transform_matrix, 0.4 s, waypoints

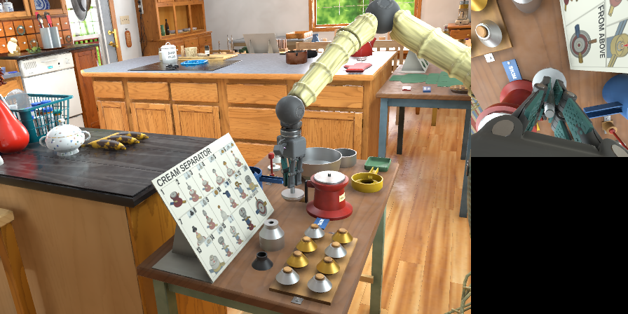R 689 15 119, 0 0 -100, 89 -46 0, 8. Base. Camera 206 1205 668, 47 -82 -34, -88 -48 -7
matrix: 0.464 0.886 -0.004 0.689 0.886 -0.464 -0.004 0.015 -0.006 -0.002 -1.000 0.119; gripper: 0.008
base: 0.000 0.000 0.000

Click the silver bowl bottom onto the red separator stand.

matrix: 0.374 0.928 -0.002 0.671 0.928 -0.374 -0.002 0.004 -0.002 -0.001 -1.000 0.210; gripper: 0.000
